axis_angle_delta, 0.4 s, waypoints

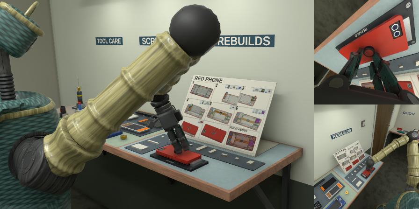R 585 -187 57, 27 -28 -92, 70 71 0, 29. Camera -222 -1063 494, 61 76 -23, 77 -63 -4

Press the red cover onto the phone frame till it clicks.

position: 0.1 -0.1 -1.2; rotation: -0.03 0.99 0.10 0.1; gripper: 2.2
